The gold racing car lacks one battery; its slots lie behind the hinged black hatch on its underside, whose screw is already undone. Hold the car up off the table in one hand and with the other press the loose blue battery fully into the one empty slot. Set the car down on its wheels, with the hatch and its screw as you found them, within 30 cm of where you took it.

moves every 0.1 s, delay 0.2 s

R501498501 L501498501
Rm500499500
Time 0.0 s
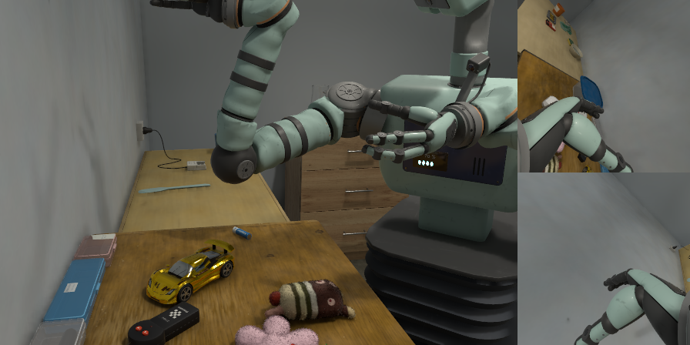C516 R456479462409494459459495591081t513490603i518589604m503590605e487554463 L537524393403485519523463590081t513510603i518411604m503411605e633538357

Ri498500500m500484499
R502499501i496500500m500463488
Ri496500500m501453468
Ri497500500m502465463
Rm501485474
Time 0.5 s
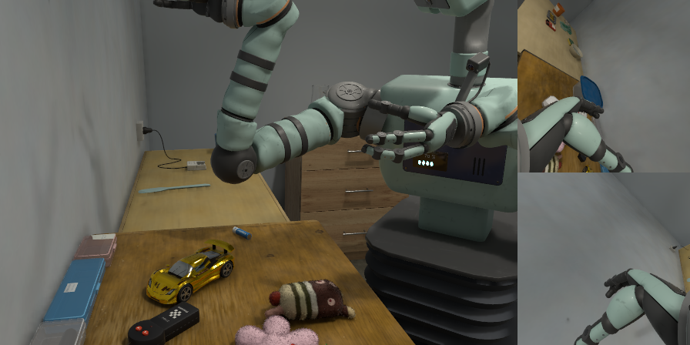C516 R456479462409494459459495591073t513490603i515589604m503561599e487554463 L537524393403486519523463590081t513510603i518411604m503411605e633538357

hold
Rm500499495
Rm500500496
R501499500501501503500t500506501i500495501
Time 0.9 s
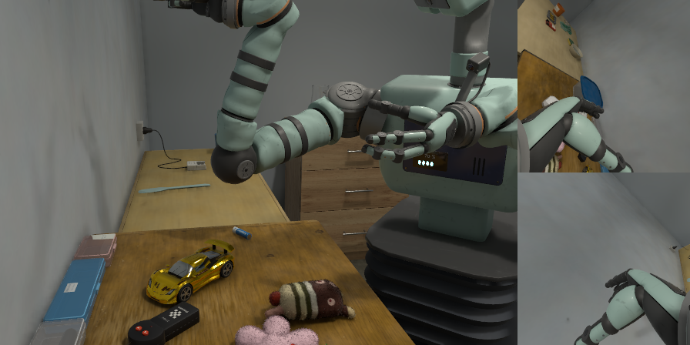C516 R456479462409494459459495591061t513490603i513589604m505537566e487554463 L537524393403486519523463590081t513510603i518411604m503411605e633538357

R501501499502502507500t500509500i500490498
R500504499503503511500t500512495i500488493 L501499501
R499507499504504515500t500513488i500487486
R499508498504505517500t500511487i500489489
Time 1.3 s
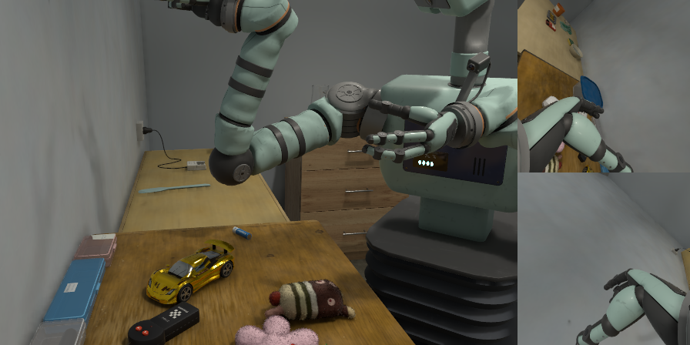C516 R456479462409488461462491592049t513497604i513580604m505537563e486556467 L537524393403485519523463590081t513510603i518411604m503411605e633538357

R499508498505505517500t500511491i500490494
R501509498506504517500t501510496i501492499
R503509499506503518500t500509498i501490498m500500498
R504509501506503518500t500502500i500498500m501500500
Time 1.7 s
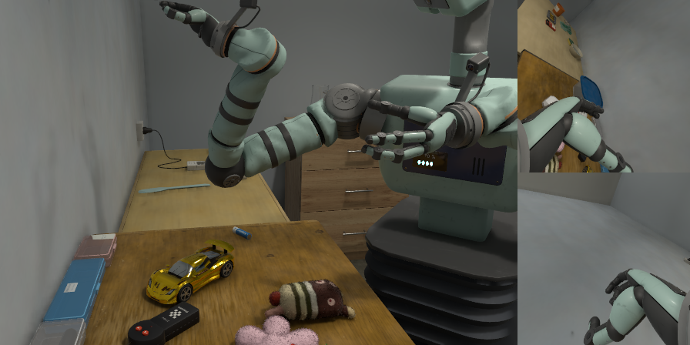C516 R455483461411468466473475593026t513512591i513565592m505537563e481564487 L537524393403486519523463590081t513510603i518411604m503411605e633538357

R506510502507502517500t500501500i500500501e501500545
R507511502507501517500i500502501m500500501e502497544
R507512503507500517500t500502499i501495498m499500500e505497541
R507513502508500517500t500501500i500500499e506494539
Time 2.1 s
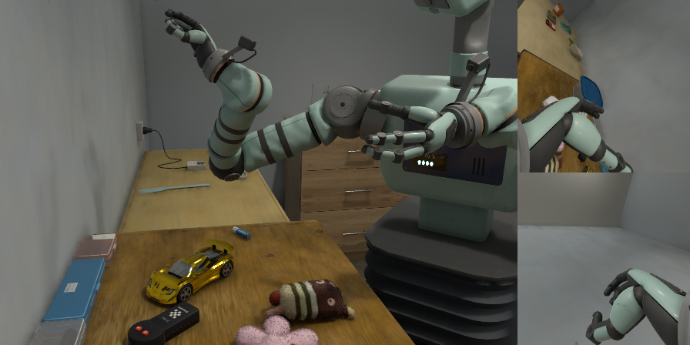C516 R457488461421449465486459590019t513517591i514561592m506537563e481566508 L537524393403486519523463590081t513510603i518411604m503411605e633538357

R507513502507499517500
R506513502507498517500i499502501
R505513502507498517500i500501501m501500500
R505514502507497517500
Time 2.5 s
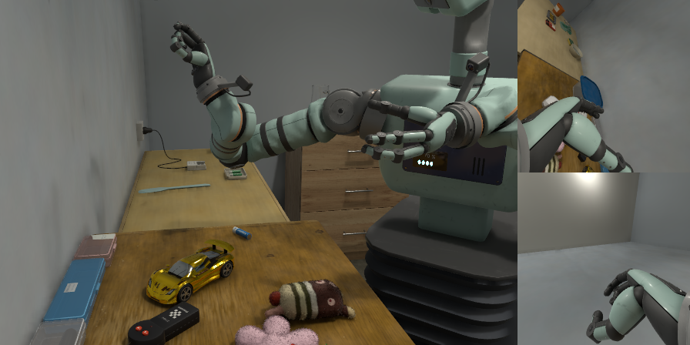C516 R460494461437435457497447585018t513518590i514560591m505537563e484564526 L537524393403486519523463590081t513510603i518411604m503411605e633538357

R505514502507497517500
R505513502507497517500
R505513502507496517500e503488514
R506513503508495516500e502485511
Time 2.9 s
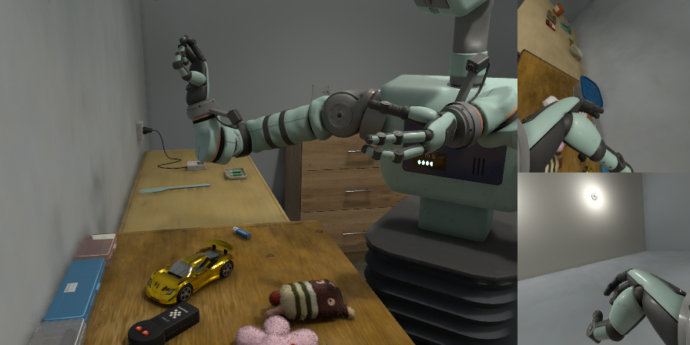C516 R462501462457427447509438578018t513518591i514561592m506537563e487559537 L537524393403486519523463590081t513510603i518411604m503411605e633538357

R506513503508495516500
R506513503509495515500
R505513502510495515500
R506512503510494515500
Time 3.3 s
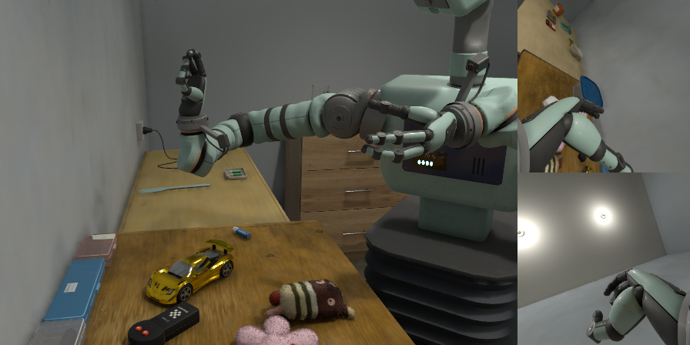C516 R465507462480427435519432571018t513518591i514561592m506537563e489554543 L537524393403486519523463590081t513510603i518411604m503411605e633538357

R506512503510494514500
R506511503510494514500
R506511502511494514500
R507511502511494514500e498486500
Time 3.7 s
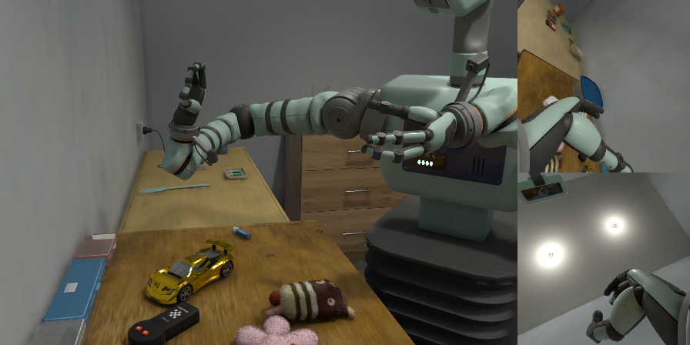C516 R467514463501436423529426561018t513518591i514561592m506537563e490549546 L537524393403486519523463590081t513510603i518411604m503411605e633538357

R507512503511494514500
R506512503512494513500
R506511503512494513500
R507511502511493514500
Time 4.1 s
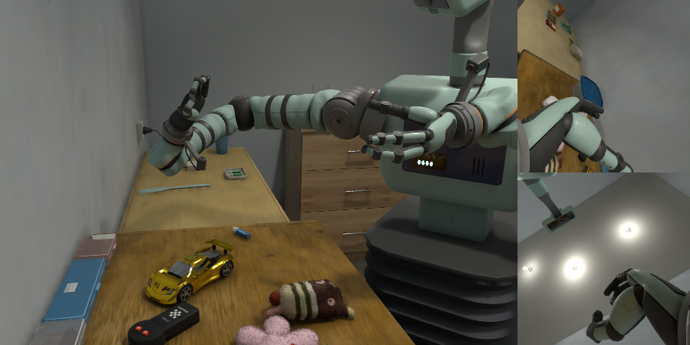C516 R470521464521453414540424551018t513518591i514561592m506537563e489543547 L537524393403486519523463590081t513510603i518411604m503411605e633538357

R507511502511494514500
R507512502512494514500
R508512502512494514500
R508512502511495514500
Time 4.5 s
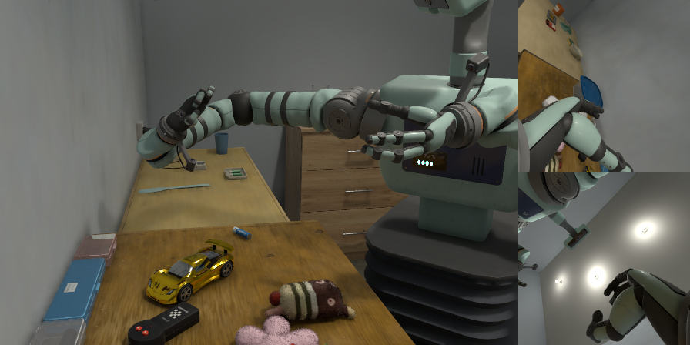C516 R473528465536475410551425541018t513518591i514561592m506537563e489540547 L537524393403486519523463590081t513510603i518411604m503411605e633538357

R508512502511495514500
R508512502512495514500
R508512502512495514500e498486496
R508513502512494514500e498486495
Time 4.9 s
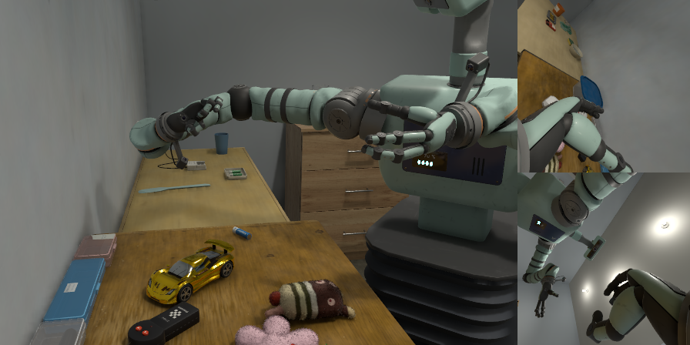C516 R476535465546500411563430533018t513518591i514561592m506537563e488536546 L537524393403486519523463590081t513510603i518411604m503411605e633538357

R508513502511494514500
R508513502511494514500
R508513502511494514500
R508513502511494515500
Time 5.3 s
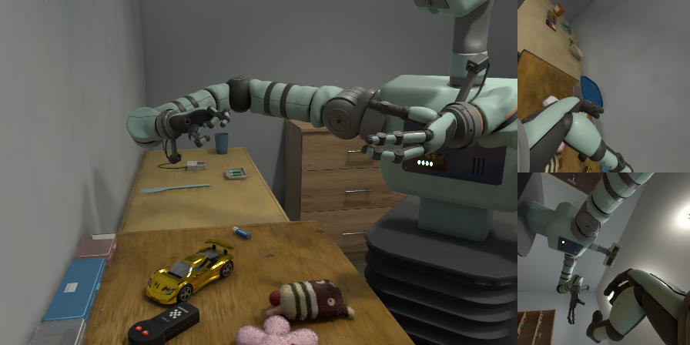C516 R478541466550523417573438528018t513518591i514561592m506537563e488530544 L537524393403486519523463590081t513510603i518411604m503411605e633538357

R508513502510493515500
R508514502510493514500
R507514502510493514500
R506509502507494511500
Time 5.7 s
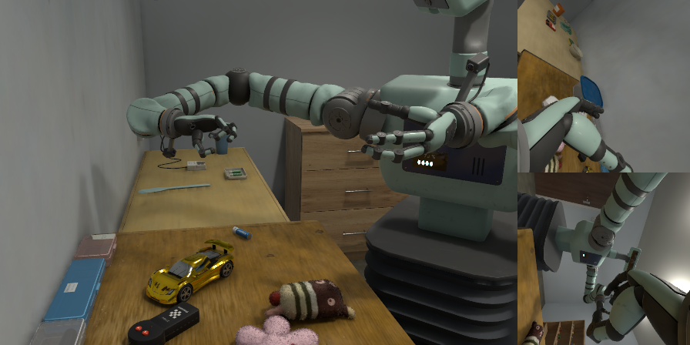C516 R481550467550549429584452526018t513518591i514561592m506537563e487525542 L537524393403486519523463590081t513510603i518411604m503411605e633538357

R504502501
R502499501501500501500
hold
hold
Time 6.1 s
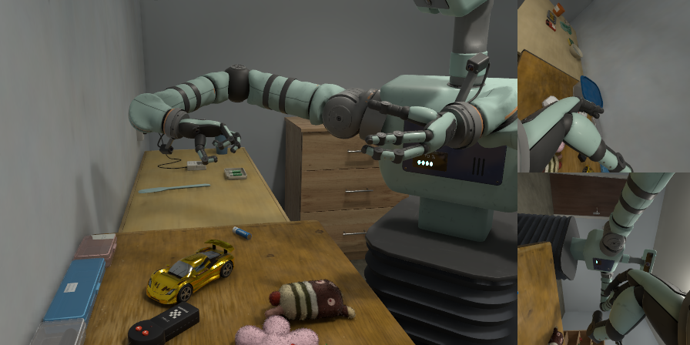C516 R482554467548561437587461528018t513518591i514561592m506537563e486523540 L537524393403486519523463590081t513510603i518411604m503411605e633538357

hold
hold
R504497501
R505496501
hold
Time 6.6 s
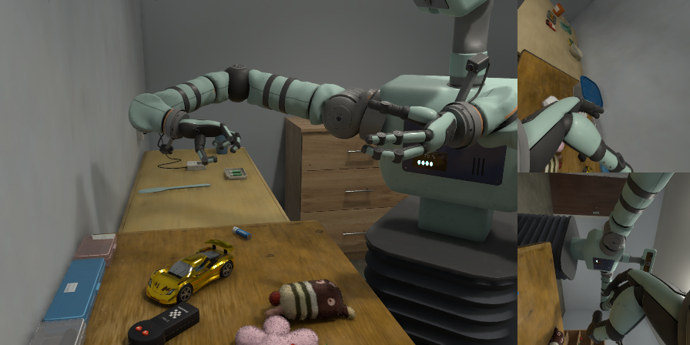C516 R482554467548561437587460528018t513518591i514561592m506537563e487523540 L537524393403486519523463590081t513510603i518411604m503411605e633538357

hold
hold
R504505502504496506500
R507512503509493512500
R508514502510493515500
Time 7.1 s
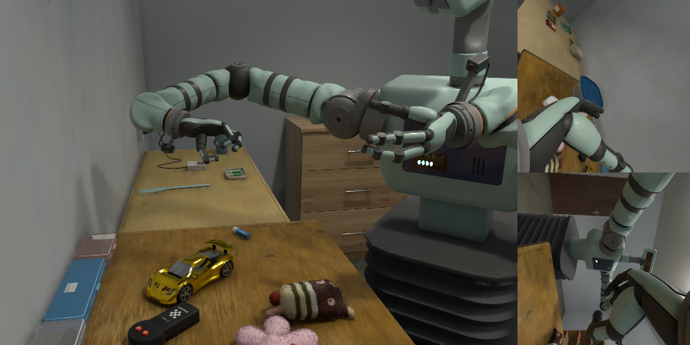C516 R483554467548561437588460528018t513518591i514561592m506537563e487522540 L537524393403486519523463590081t513510603i518411604m503411605e633538357

R508515502510492515500
R508515502510492514500
R508515502509492514500
R507515502509492514500
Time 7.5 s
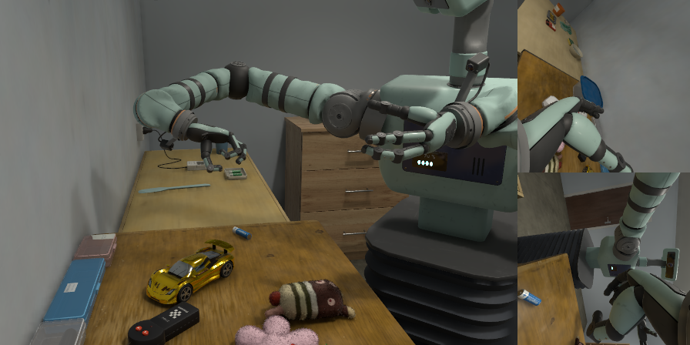C516 R485561468540578452591474533018t513518591i514561592m506537563e486522539 L537524393403486519523463590081t513510603i518411604m503411605e633538357

R507516502510491514500
R507517502510491513500
R507518501510491513500
R507519501510490512500
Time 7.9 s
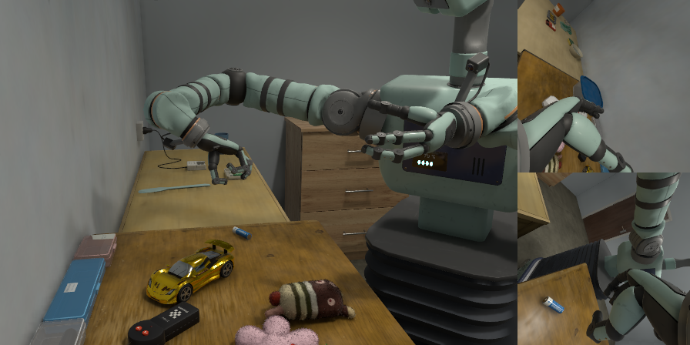C516 R487570469527591469590487542018t513518591i514561592m506537563e484525536 L537524393403486519523463590081t513510603i518411604m503411605e633538357

R507519502509489512500
R506518502508490511500
R505515501508492509500
R505512501506494507500
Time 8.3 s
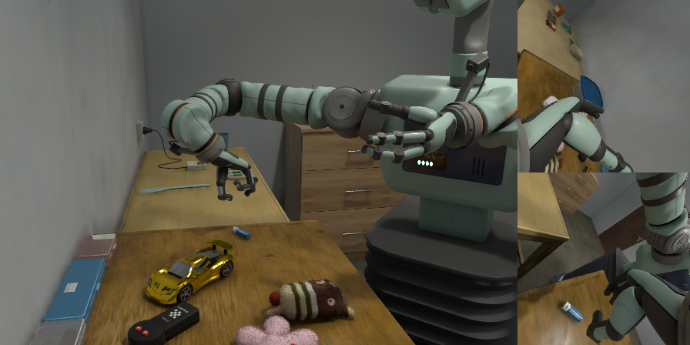C516 R489579470513598487584496555018t513518591i514561592m506537563e481531531 L537524393403486519523463590081t513510603i518411604m503411605e633538357

R504509502504495505500
R503506502504496504500
R503503501503497503500
R502501500
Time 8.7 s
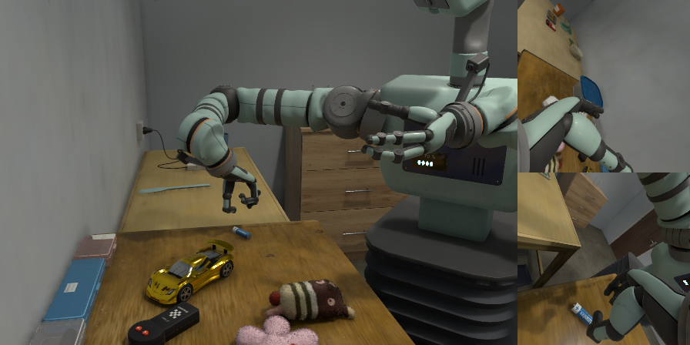C516 R490586471503600497578500563018t513518591i514561592m506537563e479535527 L537524393403486519523463590081t513510603i518411604m503411605e633538357

hold
R502499501
hold
hold
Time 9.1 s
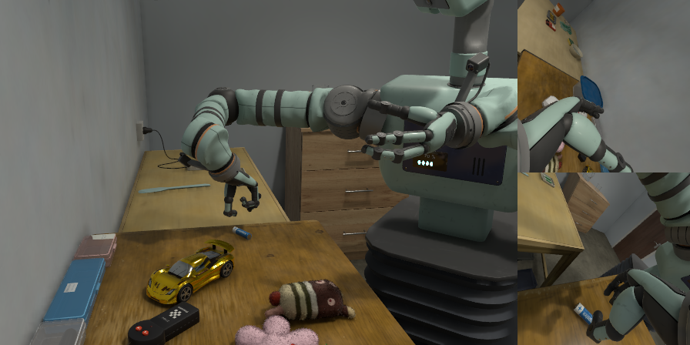C516 R490587471500600500576500565018t513518591i514561592m506537563e478536525 L537524393403486519523463590081t513510603i518411604m503411605e633538357

R501500500
R500503500
R500504501
R501503501
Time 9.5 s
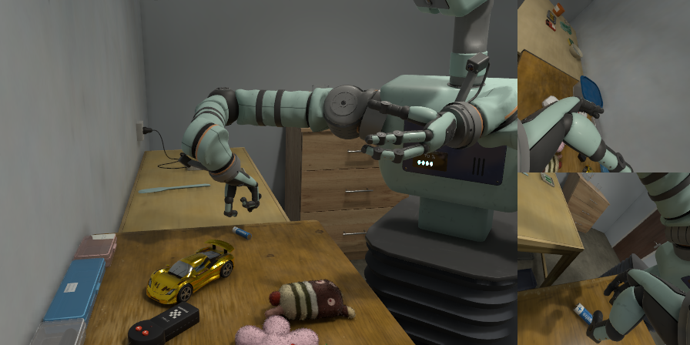C516 R490587471500600500576500565018t513518591i514561592m506537563e478536525 L537524393403486519523463590081t513510603i518411604m503411605e633538357

R501503501500499501500
R501504501
R501504501
R500503501
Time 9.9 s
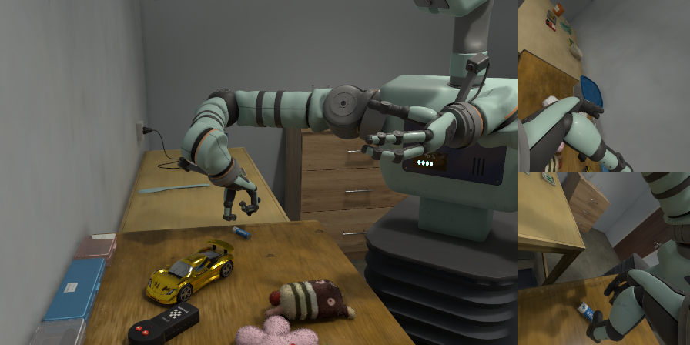C516 R490589472500600500576500565018t513518591i514561592m506537563e478537525 L537524393403486519523463590081t513510603i518411604m503411605e633538357

R500503501
R501504501
R501504500
R500503500
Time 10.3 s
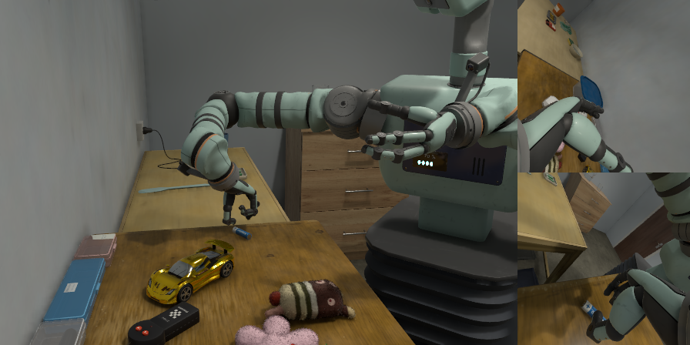C516 R490592472500600500576500565018t513518591i514561592m506537563e478538525 L537524393403486519523463590081t513510603i518411604m503411605e633538357

R500503501
R501503501
R501503501
R500504501
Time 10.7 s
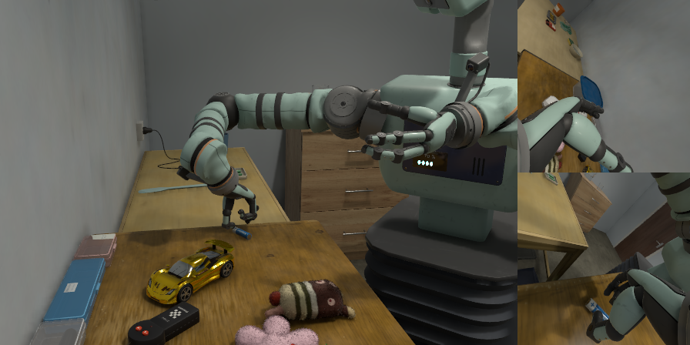C516 R489594472500600500576500565018t513518591i514561592m506537563e478539525 L537524393403486519523463590081t513510603i518411604m503411605e633538357

R500504501
R501503500
R501503500500499500500
R500503501
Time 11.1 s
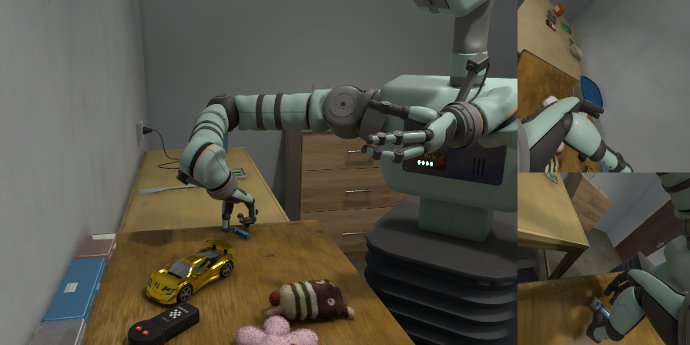C516 R489596472500600500576500565018t513518591i514561592m506537563e478540525 L537524393403486519523463590081t513510603i518411604m503411605e633538357

R501502501
R502502501
R501501501
R501501500
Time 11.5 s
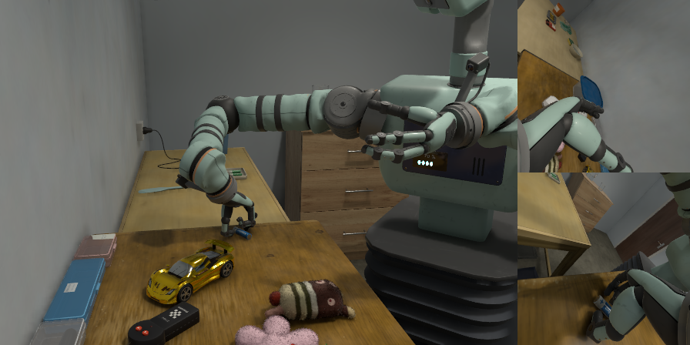C516 R488599472500600500575500566018t513518591i514561592m506537563e478541525 L537524393403486519523463590081t513510603i518411604m503411605e633538357

R501502500
R501498500
hold
hold
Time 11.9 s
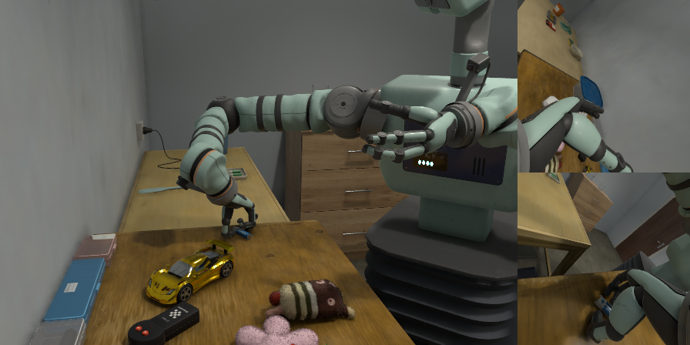C516 R489599472500600500575500566018t514518590i514560591m506537563e478541525 L537524393403485519523463590081t513510603i518411604m503411605e633538357

R501499501i499500500
hold
hold
Rt501502500i500498501
R501499500t501505500i501495501
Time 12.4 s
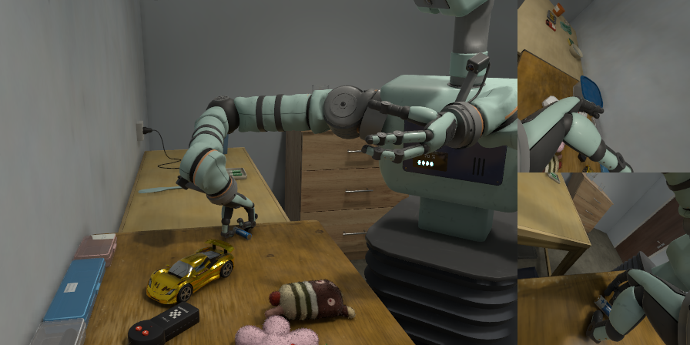C516 R488599472500600500575500566018t514518591i514560591m506537563e478541525 L537524393403486519523463590081t513510603i518411604m503411605e633538357

hold
Ri500495500
Rt500502500i500495500
Ri500495500
Rt500502500i501495500
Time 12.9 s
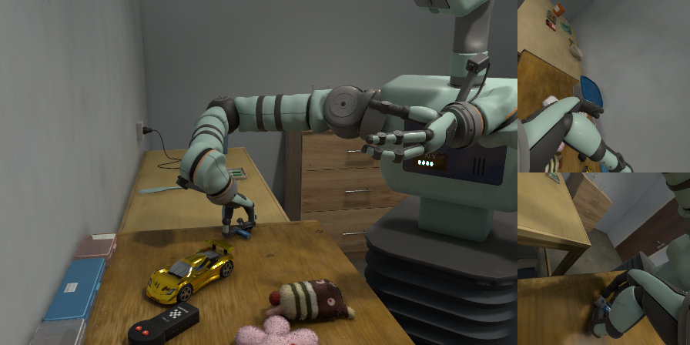C516 R488599472500600500575500566010t515523591i514555591m506537563e478541525 L537524393403486519523463590081t513510603i518411604m503411605e633538357

Rt500503500i500495500
Rt500503500i500495501
Rt500500499i500499499
Rt500506496i501494496m500500498
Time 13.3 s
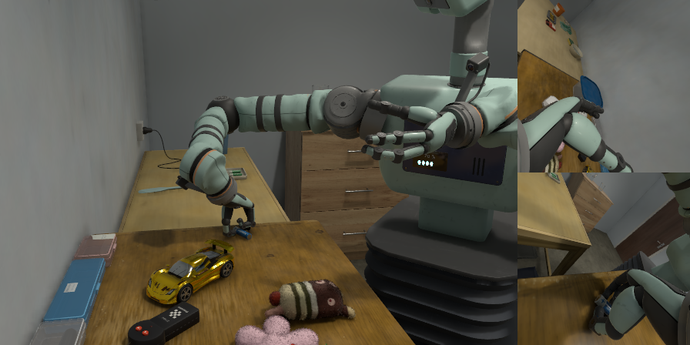C516 R488599472500600500575500566005t514525591i515549592m506537562e478541525 L537524393403486519523463590081t513510603i518411604m503411605e633538357

Rt501512494i502489493m500500497
R501497500t502514493i503488492
R502487500t502513494i502489493m500500497
R503475500t502514494i502487493
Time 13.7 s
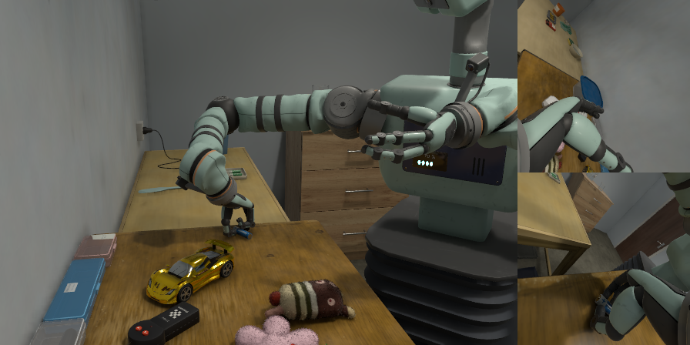C516 R488599472500600500575500566003t514527589i516548590m506537560e478541525 L536524393403486519523463590081t513510603i518411604m503411605e633538357

R504467498500496501500m500500497
R506464495500491500500i501487493
R509475492500487500500
R510490489500484500500t503514493i501487492m500500497
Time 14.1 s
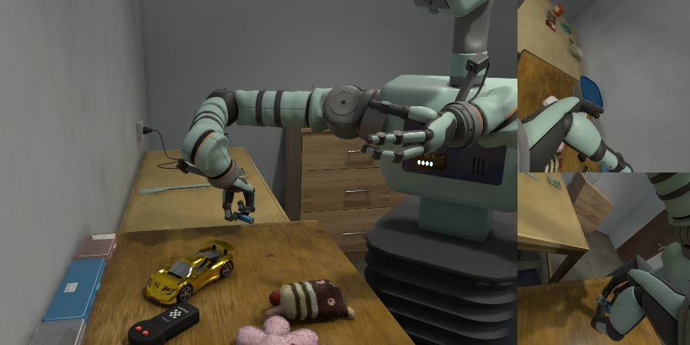C516 R489588471499600500572501569002t514527590i517547591m506537557e478536524 L537524393403486519523463590081t513510603i518411604m503411605e633538357

R511497488501482500500
R511498489501482500500
R511499489500482500500
R511499489500482500500m500501499
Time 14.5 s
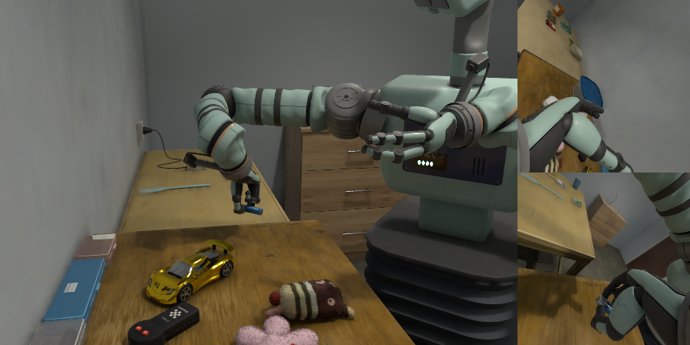C516 R493584466499600501552500585002t514527590i516547591m506537554e476534517 L536524393403486519523463590081t513510603i518411604m503411605e633538357

R511498489500482500500e498491475
R511498489500483500500e499488475
R511498488499483500500e499489478
R511499489499482500500e500490478
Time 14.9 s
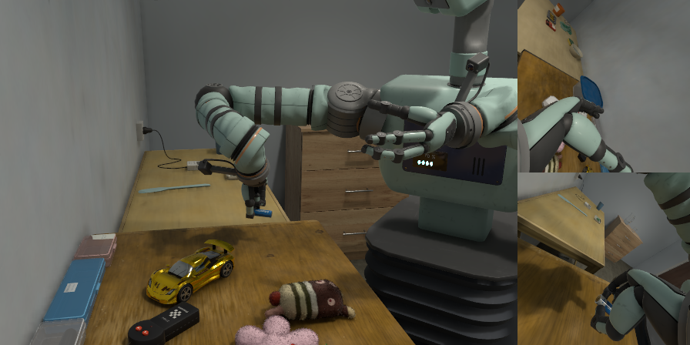C516 R497584462499600501530500595003t514527590i516547591m506538553e474532507 L537524393403486519523463590081t513510603i518411604m503411605e633538357

R510499489500482500500
R510498489500482500500
R511498489500482499500e503489477
R511498489500483500500
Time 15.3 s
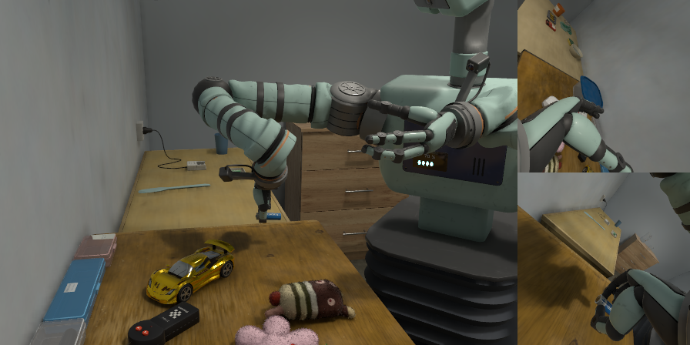C516 R501584456499600500500500600003t514527590i516547591m506538553e474528497 L537524393403486519523463590081t513510603i518411604m503411605e633538357

R511498489500483500500
R511499489500482500500
R511499489500482500500
R510498488499482500500
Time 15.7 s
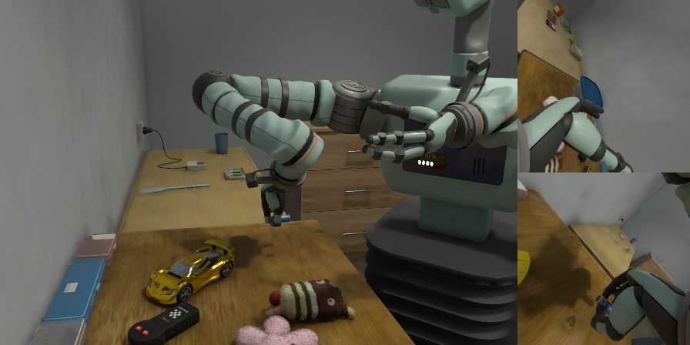C516 R505584451499600500476499597003t514527590i516547591m506538553e476524487 L537524393403486519523463590081t513510603i518411604m503411605e633538357

R510498489499482500500e508488480
R511499490500482500500
R511498489500483500500
R510498489500483500500
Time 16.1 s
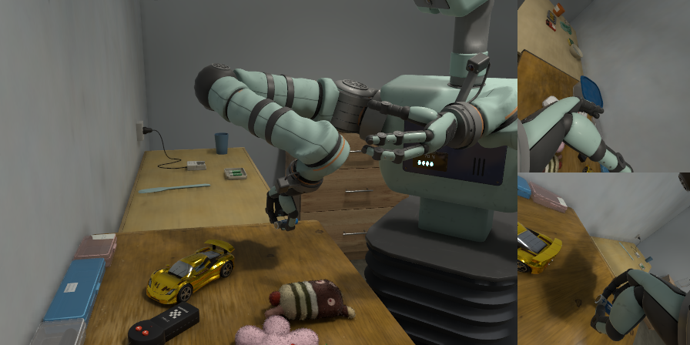C516 R509584446499600500450500586003t514527590i516547591m506538553e479520478 L537524393403486519523463590081t513510603i518411604m503411605e633538357

R510499489500482500500
R510499489500482500500
R510498489500482500500t504514493
R511498490500482499500
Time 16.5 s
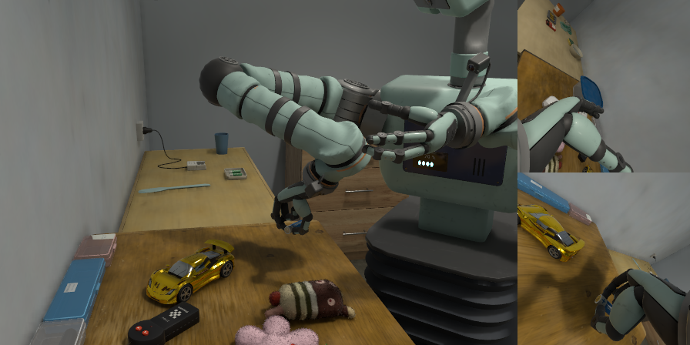C516 R514585440499600500426499567003t514527590i516547591m506538553e482516470 L537524393403486519523463590081t513510603i518411604m503411605e633538357

R511498489500482499500
R510499489500482500500
R510499489499482500500
R510499489499482500500
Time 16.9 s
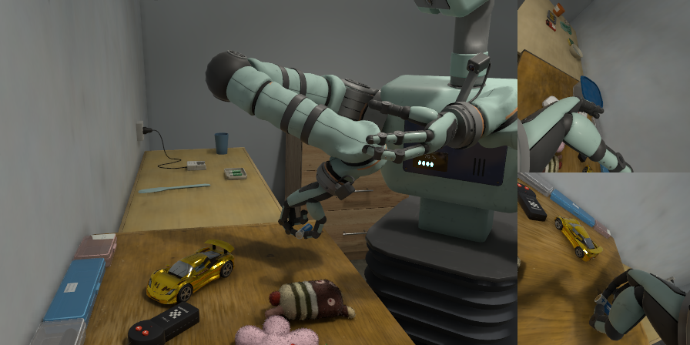C516 R518584435500600500410499544003t516527590i516547591m506538553e486513464 L537524393403485519523463590081t513510603i518411604m503411605e633538357

R510498490500483500500
R510498490500483500500
R510500489500482500500
R510503489500482500500e504503493
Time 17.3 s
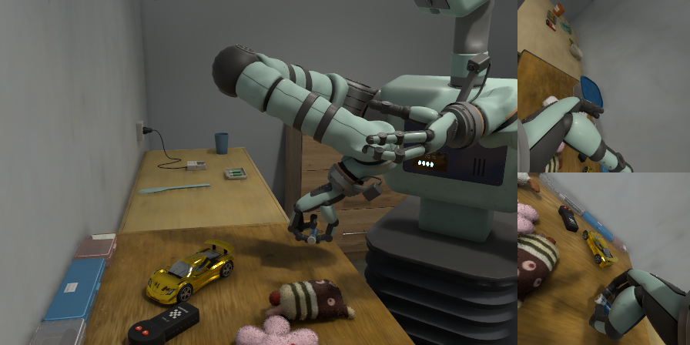C516 R522585430499600500402499521003t516527590i516547591m506538553e489511460 L537524393403485519523463590081t513510603i518411604m503411605e633538357

R507512492499487500500
R505521496499492499500
R502522499500496500500
R501518500e504507492
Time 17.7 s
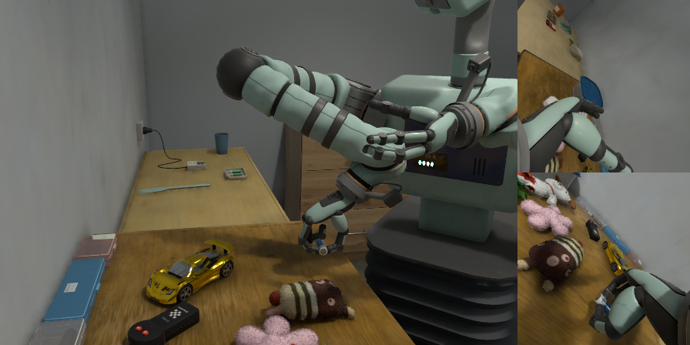C516 R526589425499600500400499495003t516527590i516547591m506538553e492512456 L537524393403485519523463590081t513510603i518411604m503411605e633538357

R501514501e505502493
R501511502e505502494
R500508501e501502497
R500505500e501500498
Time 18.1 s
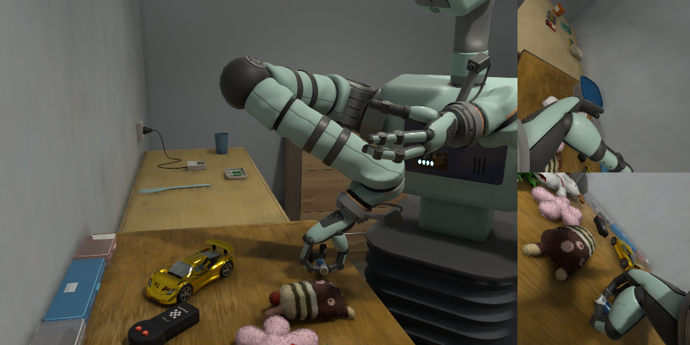C516 R526597425499600500400499493003t516527590i516547591m506538553e493516452 L537524393403485519523463590081t513510603i518411604m503411605e633538357

Re502499498
hold
hold
hold
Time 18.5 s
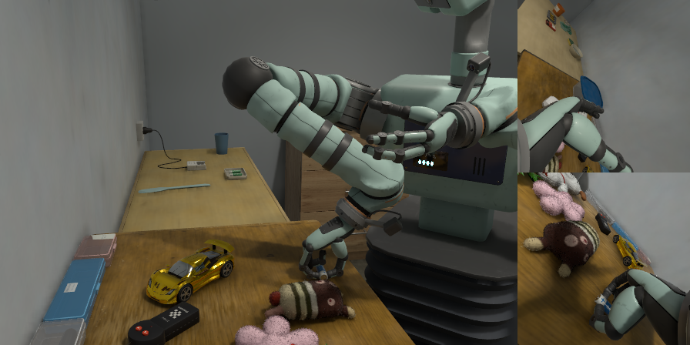C516 R526599425499600500400499493003t516527590i516547591m506538553e495516451 L537524393403486519523463590081t513510603i518411604m503411605e633538357

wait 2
R499500501
hold
R499500502
Rt501514494i502487492
hold
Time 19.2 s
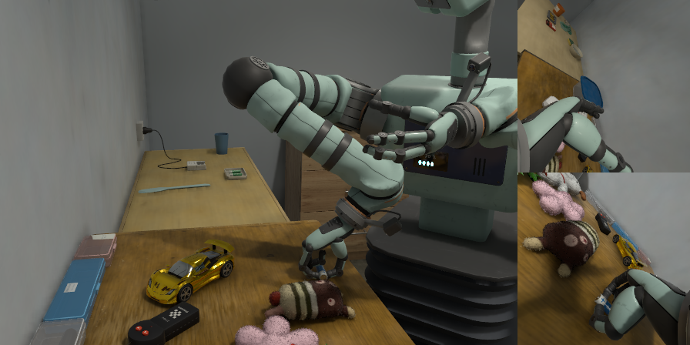C516 R526599425499600500400499493003t516527590i516547591m506538553e494516451 L537524393403485519523463590081t513510603i518411604m503411605e633538357

hold
R500499501t501509496i501492495
Rt500501499i500498499
R500498501t500499500i500501500
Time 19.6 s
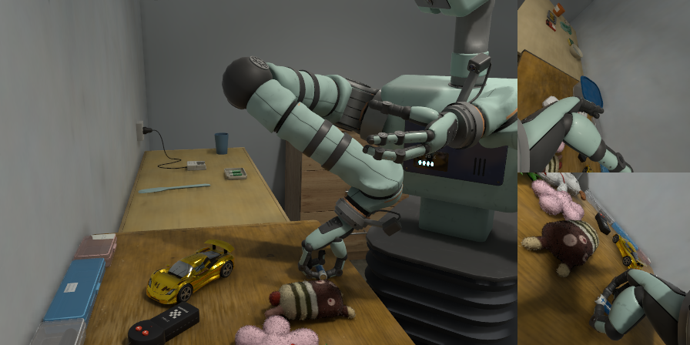C516 R526599425499600500400499493003t516527590i516547591m506538553e494516451 L537524393403485519523463590081t513510603i518411604m503411605e633538357

R500496501t500499500i500501500
R500487501t500498500i500501500
R500475501t500497500i500502500
R499463501499501499500t499492500i499509500m500499503
